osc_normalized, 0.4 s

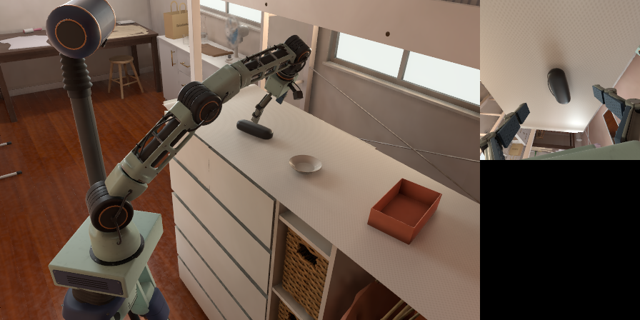R 380 523 121, -31 34 -89, -46 -87 -18, 138. Camera 506 -723 672, -15 84 -52, 98 18 2

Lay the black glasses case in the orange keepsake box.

[-0.070, 0.092, -0.072, -0.009, 0.042, 0.007, -1.00]
